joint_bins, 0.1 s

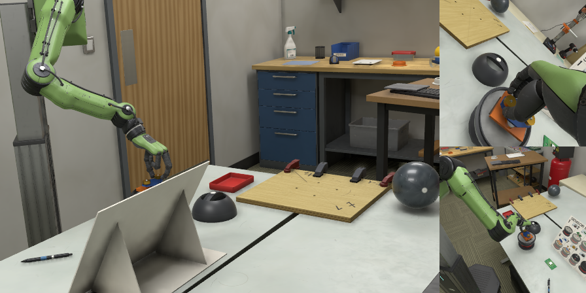R joints -30 43 96 -43 68, 308 -464 883, 0 -5 -100, 78 -62 3, 28, tips 17 25 124, 23 67 125, 7 68 125, -10 43 56. Torso joints 904. Base. Camera 134 -2298 1446, 20 95 -25, 97 -22 -5

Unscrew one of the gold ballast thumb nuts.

139 121 127 97 154 79 127 128 128 128 129 128 128 128 128 128 127 130 128 128 128 128
